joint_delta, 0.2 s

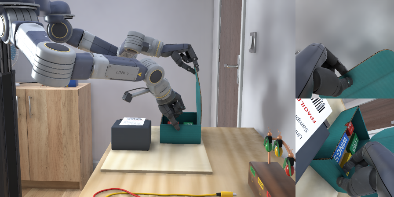R joints 48 71 -96 84 92 -41 -71, 564 -123 70, 47 -1 -88, 1 100 0, 0, tips 16 39 124, 16 57 125, 7 45 62, -10 43 56, -22 42 51. L joints 14 67 -77 92 -4 -76 72, 628 -11 250, 61 -1 -79, -79 3 -61, 0, tips 16 -40 124, 17 -52 125, 6 -45 63, -10 -43 56, -22 -42 51. Torso joints 573. Base. Camera 524 -1268 347, -5 99 -16, 100 5 0

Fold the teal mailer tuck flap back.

R499500500499500499500500t505529486i506472485m500500500r500500500l500500500 L521455443526349515573500t504469485i506529484m500500500r500500500l500500500 B500500500
